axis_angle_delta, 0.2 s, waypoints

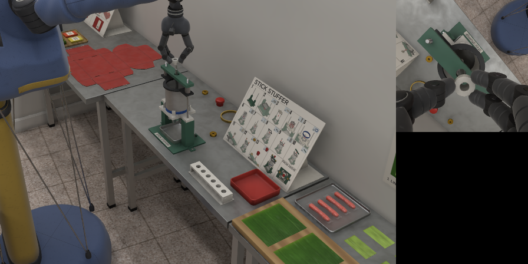R 575 -214 377, 0 0 -100, -78 62 0, 19, tips 0 -20 176, 15 21 178, -15 21 178. Base. Camera -200 -2009 1330, 36 75 -56, 90 -43 1

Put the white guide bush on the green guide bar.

position: 0.1 0.1 -0.1; rotation: -0.21 0.80 0.56 0.5; gripper: 0.4; thumb: 0.0 0.9 -0.3; index: 0.0 -0.9 -0.3; middle: 0.0 -0.8 -0.2
